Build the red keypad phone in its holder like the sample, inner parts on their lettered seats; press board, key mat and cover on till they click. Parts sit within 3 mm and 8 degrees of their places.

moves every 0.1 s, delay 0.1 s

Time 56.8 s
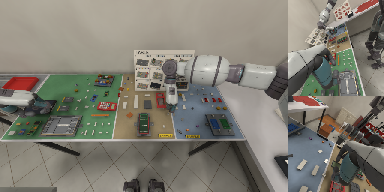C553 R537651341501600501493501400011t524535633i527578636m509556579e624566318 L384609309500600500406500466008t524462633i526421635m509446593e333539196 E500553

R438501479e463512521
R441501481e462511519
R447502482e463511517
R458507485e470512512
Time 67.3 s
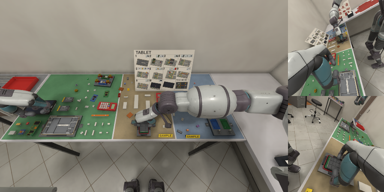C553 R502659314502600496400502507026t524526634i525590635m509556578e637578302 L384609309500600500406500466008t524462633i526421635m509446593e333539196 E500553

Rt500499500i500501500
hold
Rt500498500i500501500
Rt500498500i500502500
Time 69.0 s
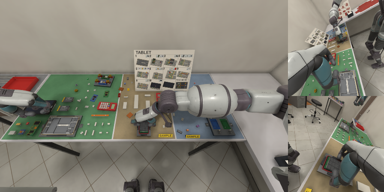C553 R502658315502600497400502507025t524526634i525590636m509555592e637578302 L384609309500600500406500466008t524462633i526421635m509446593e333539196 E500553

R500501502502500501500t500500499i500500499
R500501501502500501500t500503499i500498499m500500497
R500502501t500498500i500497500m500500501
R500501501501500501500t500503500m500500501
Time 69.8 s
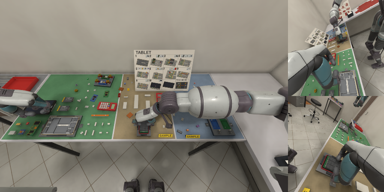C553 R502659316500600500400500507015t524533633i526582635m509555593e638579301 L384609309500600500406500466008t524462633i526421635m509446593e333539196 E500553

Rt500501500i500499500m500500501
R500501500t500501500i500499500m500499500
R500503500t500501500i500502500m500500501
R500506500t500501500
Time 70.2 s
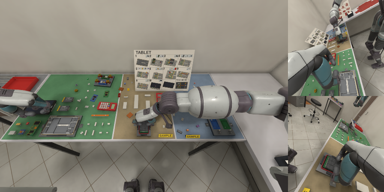C553 R502659316500600500400500507013t524534633i526581635m509554593e638579301 L384609309500600500406500466008t524462633i526421635m509446593e333539196 E500553

R500507500i500501500
R500508500
R500510500
R501512500t500500501i499502502
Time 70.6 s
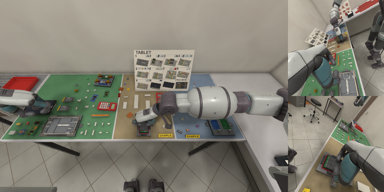C553 R502660316500600500400500507012t524535632i526580633m509554593e637580302 L384609309500600500406500466008t524462633i526421635m509446593e333539196 E500553

hold
hold
Rt500499502i499503504
hold
R500500501500500500500t500496503i498507505
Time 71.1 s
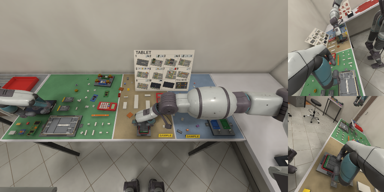C553 R502660316499600499400499507011t524535632i526580633m509554593e637580301 L384609309500600500406500466008t524462633i526421635m509446593e333539196 E500553

R501499500t500495503i498508505
R501497500501500499500t500494502i498509504
R503490501501501499500
R505483503501506500500t500499499i499505501
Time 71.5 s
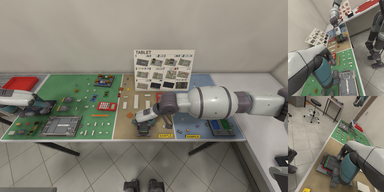C553 R502659315500600499400500507020t524530635i525587637m509554593e638579301 L384609308500600500406500466008t524462633i526421635m509446593e333539195 E500553

R517481508500520500500t500502499i500499499
R530486512500534500500t500502499i501496498
R539492516500543500500i501496498
R542497517501546500500e523512458
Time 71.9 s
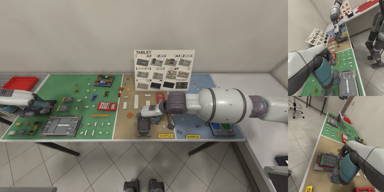C553 R513652321500600499412500547018t524531634i525586636m509554593e648580288 L384609309500600500406500466008t524462633i526421635m509446593e333539196 E500553

R542500519501547500500i500499499e517512464
R541501519501547500500e510513472
R541501519501547499500e504514480
R541501519501547499500e499515488
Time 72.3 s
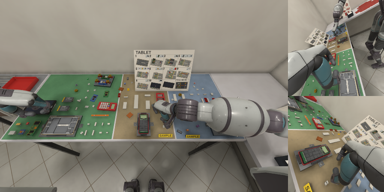C553 R530652328499600499461501592017t524532634i525585635m509554593e653585275 L384609308500600500406500466008t524462633i526421635m509446593e333539196 E500553

R539500518501545499500e495515495
R535502515500540499500e492515500
R528502513500532498500e491513503
R520504510501524498500e492511504
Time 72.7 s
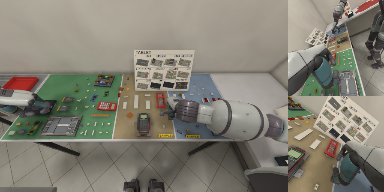C553 R545652335498600499516501599017t524532634i525585635m509554593e652590274 L384609309500600500406500466008t524462633i526421635m509446593e333539196 E500553

R512506506501515498500
R506508502500508499500
R503507501
R501505500
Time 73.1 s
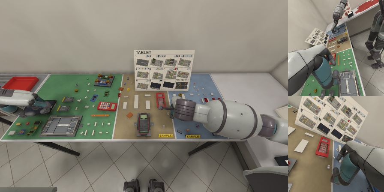C553 R548655337499600500531500595017t524532634i525585635m509554593e650592274 L384609309500600500406500466008t524462633i526421635m509446593e333539196 E500553

R500502500500500499500
hold
hold
hold
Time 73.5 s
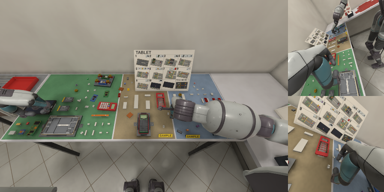C553 R548655337500600500531500595017t524532634i525585635m509554593e650593274 L384609309500600500406500466008t524462633i526421635m509446593e333539196 E500553

hold
R495506501t500503500i500497500
R491512503t500504499i500495500
R489517503500499500500
R491518503t500503500i501495500
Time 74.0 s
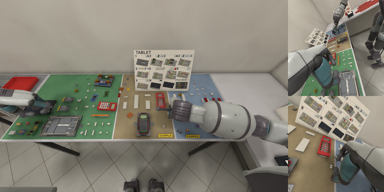C553 R546659338500600500531500595012t524535633i526581635m509554593e647596276 L384609309500600500406500466008t524462633i526421635m509446593e333539196 E500553

R495516501i501495500
R498513500t500502500i501495500
R500508500t500502500i500495500
R500505500t500503500i500495500
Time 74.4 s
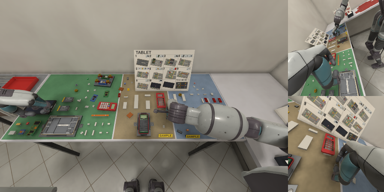C553 R544665338500600500530500595006t524538633i527575635m509554593e645599276 L384609309500600500406500466008t524462633i526421635m509446593e333539196 E500553

Rt500503500i500495500
Rt500504500i501495500
Rt500504500i501495500
Rt500504500i501495500
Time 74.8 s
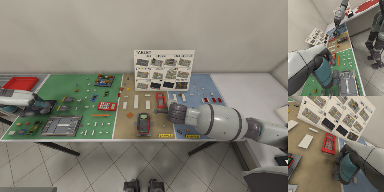C553 R544665338500600500530500595001t524541634i527570636m509554593e645599275 L384609309500600500406500466008t524462633i526421635m509446593e333539196 E500553

Rt500501499i500499499
R500501500t500503497i500497497m500500496
Rt501503497
Rt501505498i501495498m500500496
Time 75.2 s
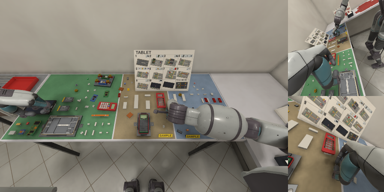C553 R544665338500600500530500595001t524540633i527569635m509555590e645599275 L384609309500600500406500466008t524462633i526421635m509446593e333539196 E500553

R500499500m500500496
R500492500m500500496
R499482499500499500500m500500496e503491505
R494470496500493500500e506484507
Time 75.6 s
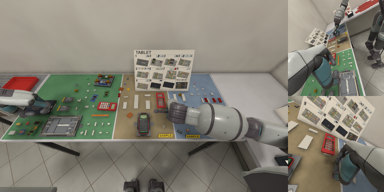C553 R544662338500600500530500595001t524541633i527569636m509555585e646598276 L384609309500600500406500466008t524462633i526421635m509446593e333539196 E500553

R487465492500484500500m500500496
R476474485499472500500
R467488480499462500500
R463497478500457500500e510483502
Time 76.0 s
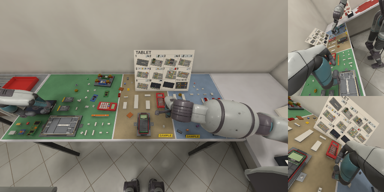C553 R535651333501600500493500600001t524541634i527569636m509555581e649591278 L384609309500600500406500466008t524462633i526421635m509446593e333539196 E500553

R463500478500455501500
R463500477499455501500
R463500477499456501500
R462500477499456501500e493485523
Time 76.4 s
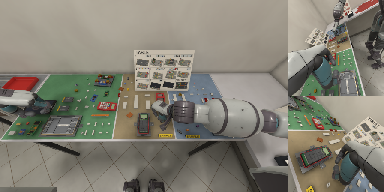C553 R520651323502600501435500576001t524541634i527569636m509555581e649586282 L384609309500600500406500466008t524462633i526421635m509446593e333539196 E500553

R462501478499456501500e488483531
R466501481498459501500e483483535
R470502483498465501500e481486534
R478505487498474501500
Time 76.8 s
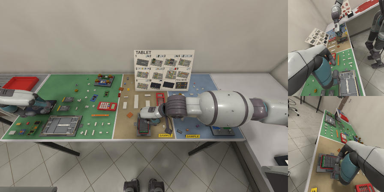C553 R507651316501600501406501534001t524541634i527569636m509555581e645581292 L384609309500600500406500466008t524462633i526421635m509446593e333539196 E500553

R485509491499482501500
R492511495499490501500
R497509498
R499506499
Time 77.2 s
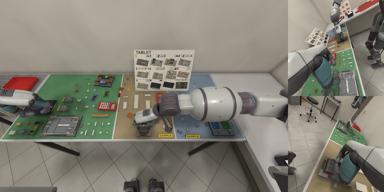C553 R501655312500600500401500511001t524541634i527569636m509555581e639579300 L384609309500600500406500466008t524462633i526421635m509446593e333539196 E500553

R500504500
hold
hold
hold
hold
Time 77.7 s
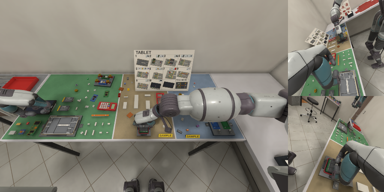C553 R501656312500600500401500512001t524541634i527569636m509555581e639580300 L384609309500600500406500466008t524462633i526421635m509446593e333539196 E500553

hold
R499504499
R499508499500499500500
R499508499
R500505500
hold
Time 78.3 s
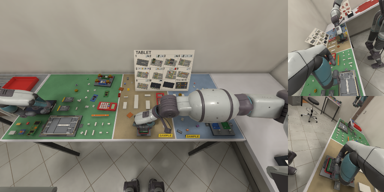C553 R501659312500600500401500511001t524541634i527569636m509555581e638581300 L384609309500600500406500466008t524462633i526421635m509446593e333539196 E500553

hold
hold
hold
hold
Rt500502500i500498499
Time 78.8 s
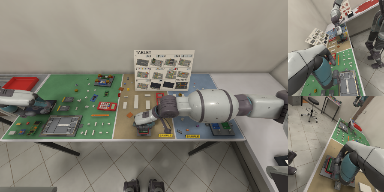C553 R501659312500600500401500511001t524541634i527569636m509555581e638581300 L384609309500600500406500466008t524462633i526421635m509446593e333539196 E500553

R500501500t500501500i500499500
Rt500499500i500501500
hold
Rt500498500i500502500
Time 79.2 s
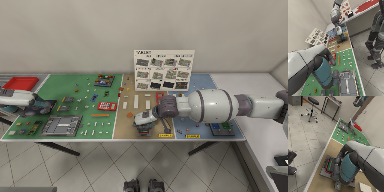C553 R501659312500600500401500511001t524540634i527570636m509555581e638581300 L384609309500600500406500466008t524462633i526421635m509446593e333539196 E500553

Rt500497500i499506500m500500504
Rt500494499i499509499m500500507
Rt500492500i498511499m500500508
Rt500491501i499510499m500500507
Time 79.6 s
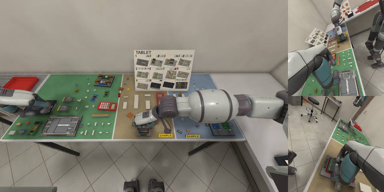C553 R501659312500600500401500511012t524534633i526579635m509554588e638581300 L384609309500600500406500466008t524462633i526421635m509446593e333539196 E500553

Rt500496500i499506500
Rm500500503
Rt500502499
hold
R500499500
R500495501
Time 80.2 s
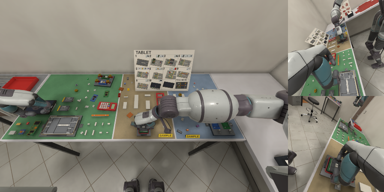C553 R501659312500600500401500511017t524531633i525585635m509554593e638581300 L384609309500600500406500466008t524462633i526421635m509446593e333539196 E500553

R499488503500501500500
R495484513500507500500
R489485530500515500500
R484489545500521500500e484509513
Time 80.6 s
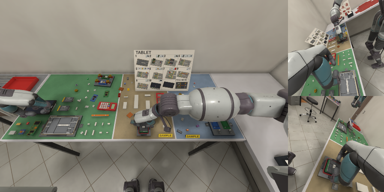C553 R500654316500600500402500517017t524532633i525585635m509554593e637581301 L384609309500600500406500466008t524462633i526421635m509446593e333539196 E500553

R480495554500525500500e477514515
R479499558500528500500e472519515
R478499558501529500500e469521515
R479500558501529500500e465522516
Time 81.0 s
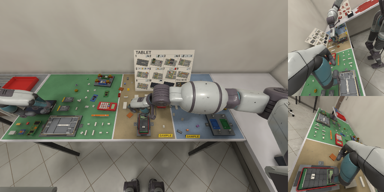C553 R493652335500600499412501547017t524532633i525585635m509554593e629586306 L384609309500600500406500466008t524462633i526421635m509446593e333539196 E500553

R479500558502528500500e462521517
R479500559502528500500e459519518
R478500558502529500500e455517519
R478500559502529500500e451514519
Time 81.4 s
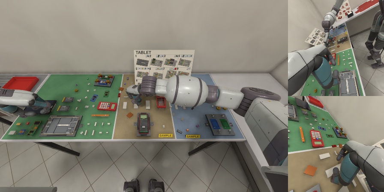C553 R483652362500600498442501581017t524532633i525585635m509554593e609595315 L384609309500600500406500466008t524462633i526421635m509446593e333539196 E500553

R478500559502528499500e448511519
R478500558501528499500e445508519
R478499558501529499500e442505518
R480500554502527499500e443502516
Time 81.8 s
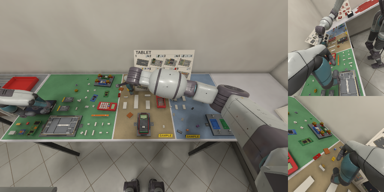C553 R474652386500600498479502598017t524532633i525585635m509554593e587598323 L384609309500600500406500466008t524462633i526421635m509446593e333539196 E500553

R482500548502523499500e448499513
R486502537502518500500e457499509
R490502526502513500500e469499506
R495505516502508499500
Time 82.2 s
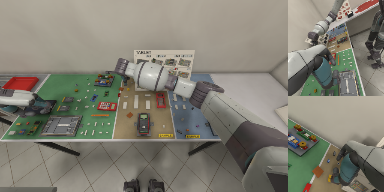C553 R468653404499600498510502600017t524532633i525585635m509554593e569598327 L384609309500600500406500466008t524462633i526421635m509446593e333539196 E500553

R497506508501504499500
R499505504501502500500
R499504502
hold
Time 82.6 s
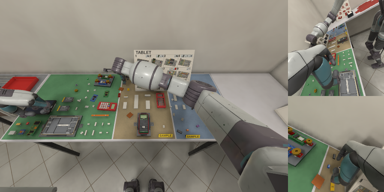C553 R466655408500600499516501599017t524532633i525585635m509554593e565598327 L384609309500600500406500466008t524462633i526421635m509446593e333539196 E500553

hold
hold
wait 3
R496506500t500503500i500496500
R492512501500501500500t500504500i500495500
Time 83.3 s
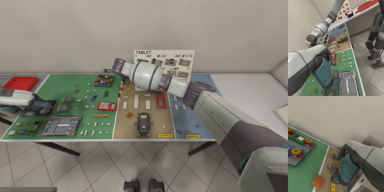C553 R466655408500600500516500599017t524532633i525585635m509554593e565599327 L384609309500600500406500466008t524462633i526421635m509446593e333539196 E500553

R490517501t500504500i500495500
R492517502t500503500i500495500
R495516501i500495500
R498513501t500502500i501495500
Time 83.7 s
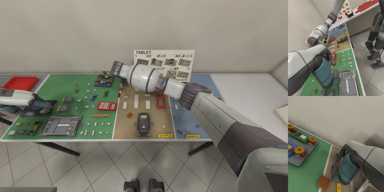C553 R463662408500600499517501599009t524536633i526578635m509554593e560601326 L384609309500600500406500466008t524462633i526421635m509446593e333539196 E500553

R500508501t500502500i501495500
R500505500t500503500i501495500
Rt500504500i500495500
Rt500504500i500495500
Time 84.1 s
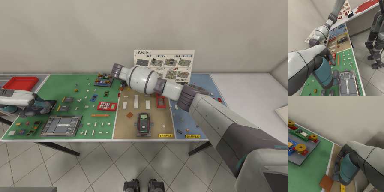C553 R462665408500600500517500599004t524538633i527572636m509554593e559602326 L384609309500600500406500466008t524462633i526421635m509446593e333539196 E500553

Rt500504500i500495500
Rt500500499i500499500
Rt501502499i501498498m500500498
Rt501503498i501497497m500499496
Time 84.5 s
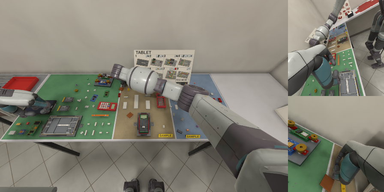C553 R462665408500600500517500599001t524540633i527569636m509554593e559602325 L384609309500600500406500466008t524462633i526421635m509446593e333539196 E500553

Rt501505499i501495498
Rm500500496
R500499500t500505498m500500496
R500492500m500500496e502494504
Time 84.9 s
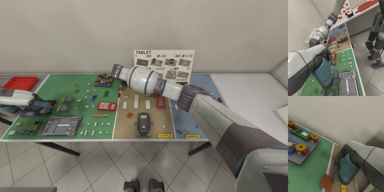C553 R462665408500600500517500599000t524541634i528569636m509554588e559602325 L384609309500600500406500466008t524462633i526421635m509446593e333539196 E500553

R501482499m500500496e505491505
R504470493500496500500e515489505
R508466483500491500500m500501497e527490503
R515475467500482500500e546494498
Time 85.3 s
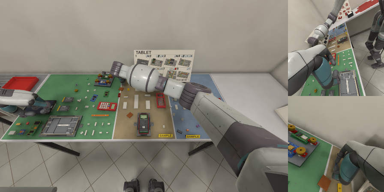C553 R463656406500600500513500599000t524541634i527569636m509554583e566599327 L384609309500600500406500466008t524462633i526421635m509446593e333539196 E500553

R522487453500475500500e560498491
R527497445499470500500e567500485
R527499443499469500500e565496482
R526501442498469500500e562493481
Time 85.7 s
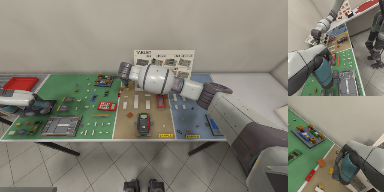C553 R472651387500600501477499597001t524541634i527569636m509555581e591597322 L384609309500600500406500466008t524462633i526421635m509446593e333539196 E500553

R525501442498469500500e558489480
R526502442498469500500e555486480
R526501443498468500500e552482480
R526502442498468500500e548480480
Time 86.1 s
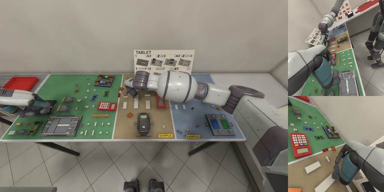C553 R483651363501600501438499578001t524541634i527569636m509555581e614592314 L384609309500600500406500465008t524462633i526421635m509446593e333539196 E500553

R526501443498469500500e544477481
R526500443498469500500e540475482
R525501444498469500500e535475483
R523502449498472500500e528477486
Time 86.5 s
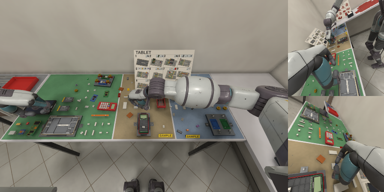C553 R493651340501600501410500543001t524541634i527569636m509555581e631583306 L384609309500600500406500466008t524462633i526421635m509446593e333539196 E500553

R519503457498477500500e521481490
R514507469498483500500
R508509481498489500500
R504509491498494500500
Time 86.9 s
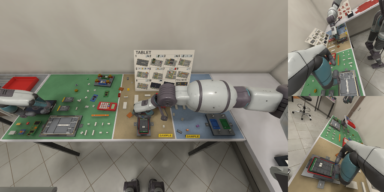C553 R500652325500600501401500517001t524541634i527569636m509555581e637578303 L384609309500600500406500466008t524462633i526421635m509446593e333539196 E500553

R501508497
R501506500
R500504499
R500502500
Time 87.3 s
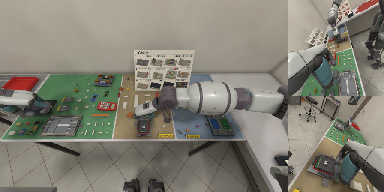C553 R501656322500600500401500512001t524541634i527569636m509555581e637579302 L384609309500600500406500466008t524462633i526421635m509446593e333539196 E500553

hold
hold
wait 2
R499504499
R499508499
